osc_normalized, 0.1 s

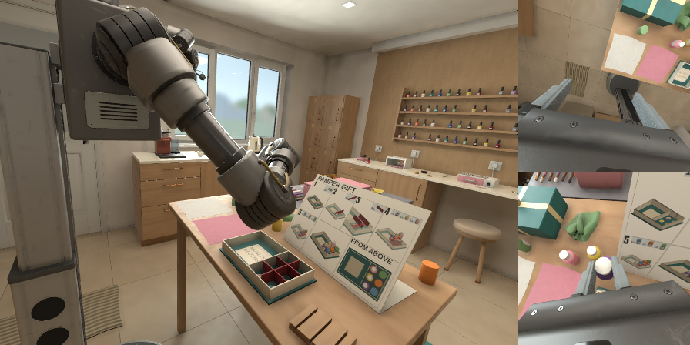R 576 -159 179, 60 23 -76, 36 -93 0, 27. L 428 428 527, 0 0 -100, 0 -100 0, 110. Base. Camera -27 -772 466, 60 77 -22, 79 -60 8

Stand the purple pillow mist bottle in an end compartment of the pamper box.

[-0.047, -0.043, -0.004, 0.003, -0.001, 0.094, 0.61, 0.000, 0.000, 0.000, 0.000, 0.000, 0.000, -1.00, 0.000, 0.000, 0.000]
